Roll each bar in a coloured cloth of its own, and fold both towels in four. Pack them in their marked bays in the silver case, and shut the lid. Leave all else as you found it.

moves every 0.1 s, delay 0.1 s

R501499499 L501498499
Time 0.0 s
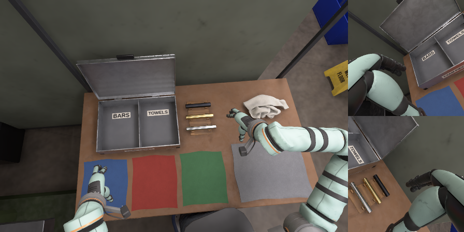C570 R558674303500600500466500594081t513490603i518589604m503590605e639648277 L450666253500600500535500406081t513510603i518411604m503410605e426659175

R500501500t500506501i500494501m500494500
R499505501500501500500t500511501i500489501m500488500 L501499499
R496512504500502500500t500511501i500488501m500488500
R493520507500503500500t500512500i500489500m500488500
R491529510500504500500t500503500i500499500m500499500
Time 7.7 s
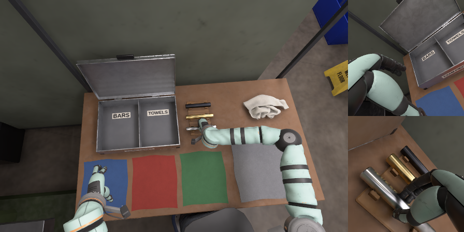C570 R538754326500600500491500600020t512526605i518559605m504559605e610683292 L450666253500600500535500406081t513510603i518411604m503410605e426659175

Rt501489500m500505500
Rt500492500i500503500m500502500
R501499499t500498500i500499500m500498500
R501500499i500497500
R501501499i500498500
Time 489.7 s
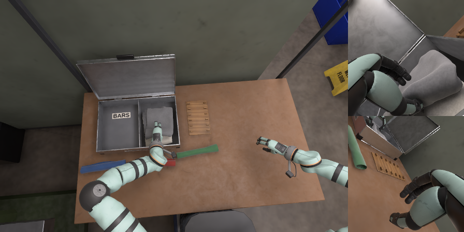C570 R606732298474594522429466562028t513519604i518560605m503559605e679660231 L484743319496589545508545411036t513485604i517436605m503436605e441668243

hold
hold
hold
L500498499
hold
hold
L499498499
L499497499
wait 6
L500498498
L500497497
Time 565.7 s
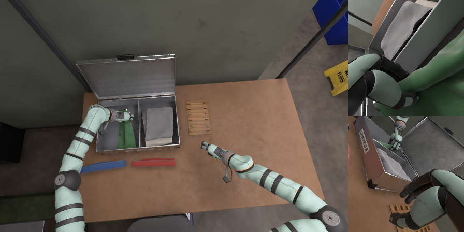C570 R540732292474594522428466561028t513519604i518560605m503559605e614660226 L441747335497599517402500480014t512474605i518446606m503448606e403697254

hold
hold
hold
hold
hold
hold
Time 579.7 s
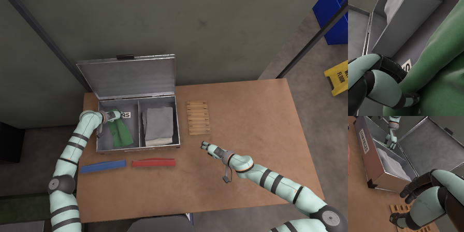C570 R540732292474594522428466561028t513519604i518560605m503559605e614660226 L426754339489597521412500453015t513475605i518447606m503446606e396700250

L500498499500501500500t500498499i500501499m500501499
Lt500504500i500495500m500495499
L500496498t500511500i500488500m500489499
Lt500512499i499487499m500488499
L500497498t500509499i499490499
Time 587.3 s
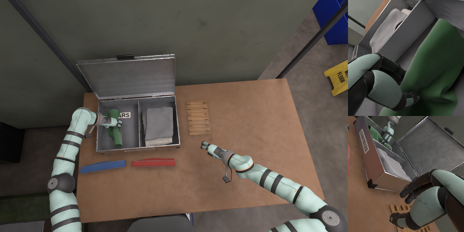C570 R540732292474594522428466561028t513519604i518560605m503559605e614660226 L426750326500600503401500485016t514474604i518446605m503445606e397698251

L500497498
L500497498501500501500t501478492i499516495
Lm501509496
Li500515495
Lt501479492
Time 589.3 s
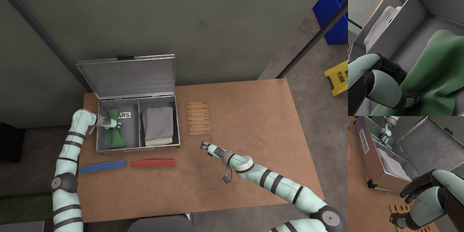C570 R540732292474594522428466561028t513519604i518560605m503559605e614660226 L424755325499600504401500487016t514475605i517446606m503446606e399700252

L500498498t500488496i500508497m500505498
Lt499496498i500501499m500499499
L500497498t499507500i500492500m500491500
L500496498t499512500i500488500m500488500
Lt499513500i500489500m500489500
Lt499508500m500494500
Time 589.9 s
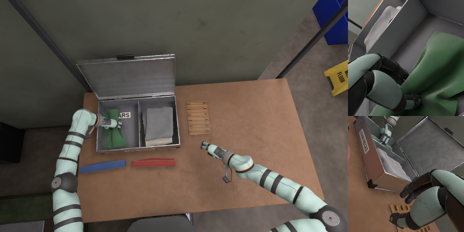C570 R540732292474594522428466561028t513519604i518560605m503559605e614660226 L424755326499600504401500487028t513480605i517440606m503439606e399700252

Lt500503500i500498500m500498500
hold
L500498498
hold
hold
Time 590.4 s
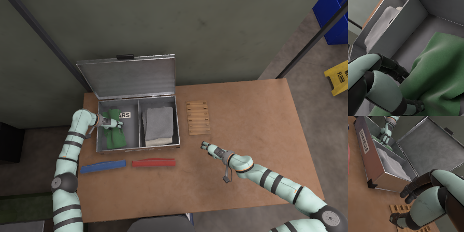C570 R540732292474594522428466561028t513519604i518560605m503559605e614660226 L424754326499600504401500487041t513488605i517434606m503434605e399700252

hold
L500497498
L500496499
L499494501
L499493503
L499494506504499500500
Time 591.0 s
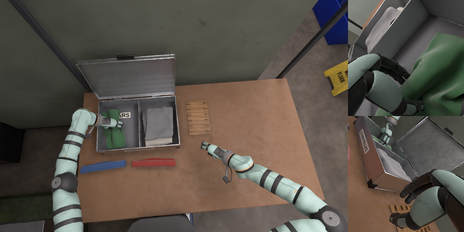C570 R540732292474594522428466561028t513519604i518560605m503559605e614660226 L424753326499600504401500487041t513487605i517434606m503434605e400700252

L498496508507499501500
L497497508508498501500
L497498509508498501500
L497500508508499501500
L498502507507499501500
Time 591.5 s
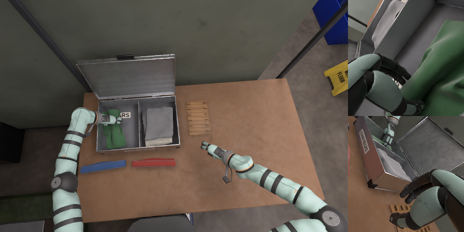C570 R540732292474594522428466561028t513519604i518560605m503559605e614660226 L423752332498599514401500485041t513487605i517434606m503434605e400699252

L499504503
L500506499
L500504498
L499502498
hold
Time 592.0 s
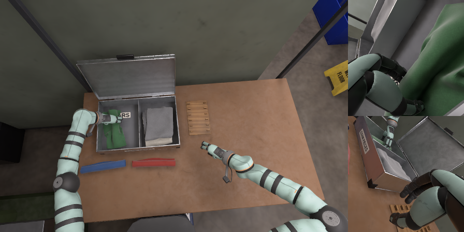C570 R540732292474594522428466561028t513519604i518560605m503559605e614660226 L423755334497598520401500484041t513487605i517434606m503434605e401701252

L500499498
hold
Li501501500
Lt500496500i501504500m500503500
Lt500491500i500509500m500509500
Lt500488500i500513500m500512500
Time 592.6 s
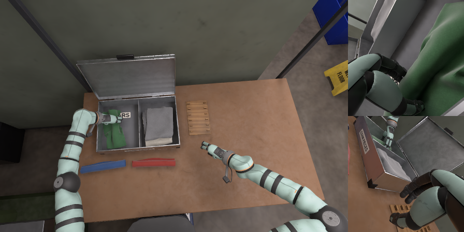C570 R540732292474594522428466561028t513519604i518560605m503559605e614660226 L423755334497598520401500484040t513487605i518434606m503434605e401701252

Lt500488500i500512500m500512500
Lt501489498i500509498m500504499
Lt502478492i499516494m501508496
Lt503469487i499522491m501512495
hold
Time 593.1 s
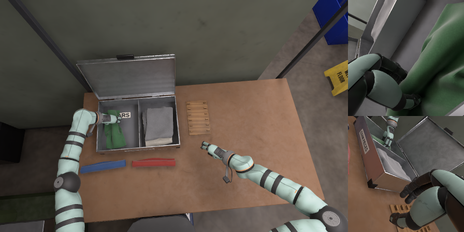C570 R541732292474594522428466561028t513519604i518560605m503559605e614660226 L423755334497598520401500484021t513478605i518444606m503444606e401701252

Lt502470487
Lt502476489
Lt501485493i500511496m500503499
Lt500492497i500506498m500500501
Lt500498500i500502500m500498501
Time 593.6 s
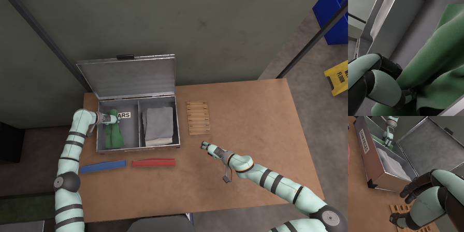C570 R540732292474594522428466561028t513519604i518560605m503559605e614660226 L422756334497598520401500484002t514466602i518452603m504452603e401701252

Lt500499500
Lt500499501i500501501
Lt500499500i500501501m500499501
Lt499500500i500500501
Lt500499500
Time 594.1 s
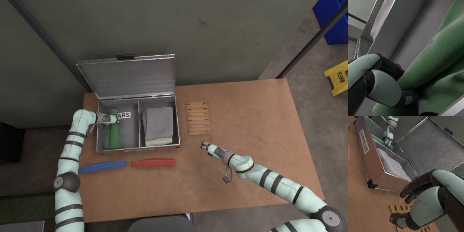C570 R540732292474594522428466561028t513519604i518560605m503559605e614660226 L422756334497598520401500484007t513471604i518452604m504450604e401701252

Lt500499500
Li500499500
hold
Lt500498499
L501498498t500498500i500499501
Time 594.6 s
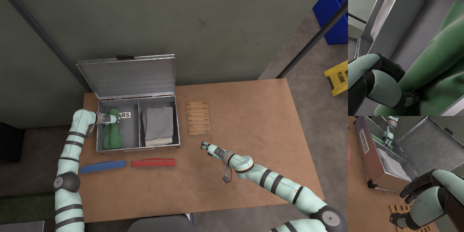C570 R540732292474594522428466561028t513519604i518560605m503559605e614660226 L422755334497598520401500484011t513474605i518451605m504450605e401701252

hold
hold
hold
hold
Li500500501
Li500500501
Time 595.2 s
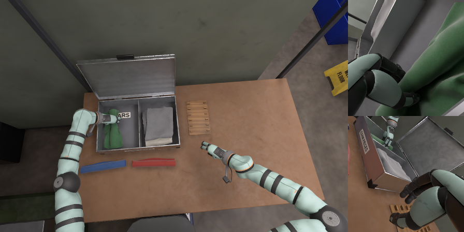C570 R540732292474594522428466561028t513519604i518560605m503559605e614660226 L423755334497598520401500484012t513475605i518451605m504449605e401701252

L500497497t500496499i499500500m500501500
L500496497i500500499e498496500
L500493498i500501499e499494499
L500489497
L501486496
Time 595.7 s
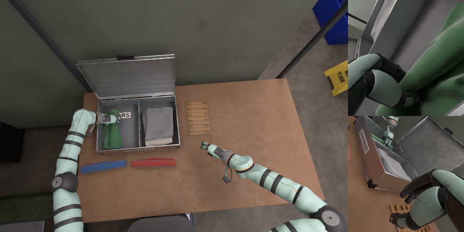C570 R540732292474594522428466561028t513519604i518560605m503559605e614660226 L423755334497598520401500484013t513474605i518449605m504449606e399700252

L500485495
L500485496
L500487497
L500488497
L500491497
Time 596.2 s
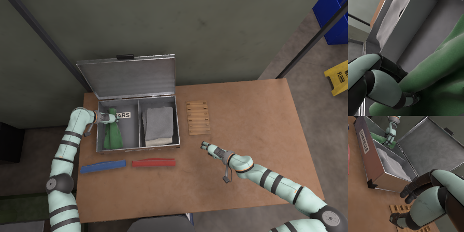C570 R540732292474594522428466561028t513519604i518560605m503559605e614660226 L423749333496598520401500484013t513475605i518448606m504449606e396697251

L500493497
hold
L500496498
hold
hold
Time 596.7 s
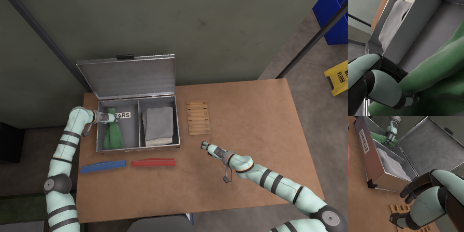C570 R540732292474594522428466561028t513519604i518560605m503559605e614660226 L423746333497598520401500484013t513475605i518448606m504450606e395697251

hold
hold
hold
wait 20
L500498498
L500500499
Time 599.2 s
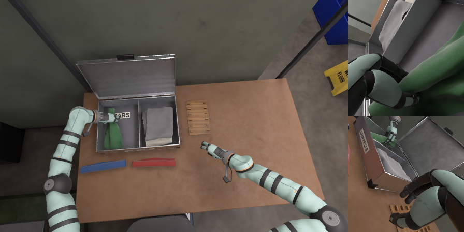C570 R540732292474594522428466561028t513519604i518560605m503559605e614660226 L423746333497598520401500484013t513475605i518448606m504450606e395697251

L500503499
L500505499
L500507499
L500509499
L500508499
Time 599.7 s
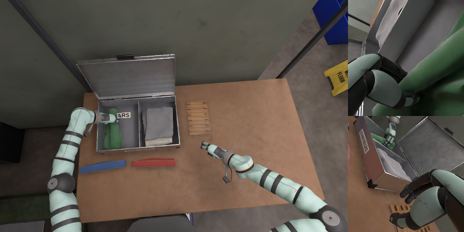C570 R540732292474594522428466561028t513519604i518560605m503559605e614660226 L423751333497598520401500484014t513475605i518448606m504449606e397698251

L500506499
L499503499m500502499
L500501499
hold
hold
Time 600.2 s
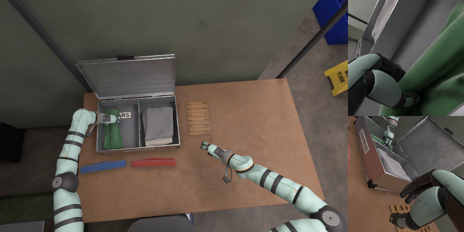C570 R540732292474594522428466561028t513519604i518560605m503559605e614660226 L423755334497598520401500484013t513475605i518449606m504449606e400700252

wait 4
L499497498
hold
hold
hold
L500495497
L500494497
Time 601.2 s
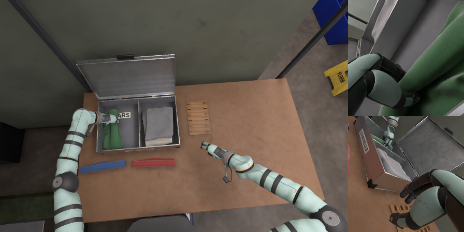C570 R540732292474594522428466561028t513519604i518560605m503559605e614660226 L423754334497598520401500484013t513475605i518449606m504449606e400700252

L500492497
L501488496
L500486496
L500485496
L501485496
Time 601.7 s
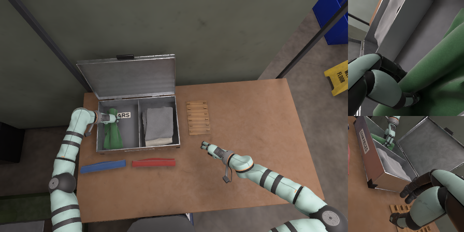C570 R540732292474594522428466561028t513519604i518560605m503559605e614660226 L423751334496598520401500484013t513475605i518449606m504449606e397699251

L500487496
L500490497
L500493498
hold
hold
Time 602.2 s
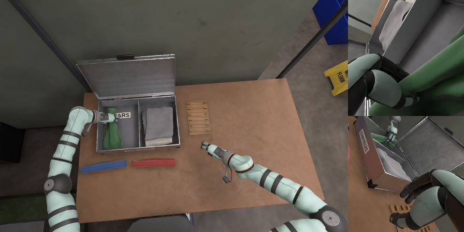C570 R540732292474594522428466561028t513519604i518560605m503559605e614660226 L423746333497598520401500484013t513475605i518448606m504450605e395697250

hold
L500498498
Lt500498499i500501499m500499500
Lt500500499i500499499m500497500
hold
Lm500498500
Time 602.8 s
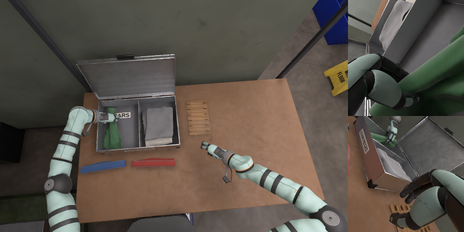C570 R540732292474594522428466561028t513519604i518560605m503559605e614660226 L423746333497598520401500484015t513475605i518447606m504449605e395697251

Lm500499500
hold
Lt500496499m500501499
Li500503500
Li500502499
